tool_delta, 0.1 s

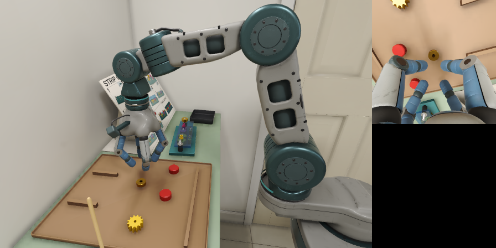R -122 351 495, 0 100 0, -36 0 93, 41, tips 0 -30 157, 31 0 157, 0 30 158, -30 0 157. Base. Camera 1232, 0 44 90, 100 0 0

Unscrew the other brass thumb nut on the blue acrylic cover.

R470537484500500542500t500500500i500500500m500500499r500500500 B500500500
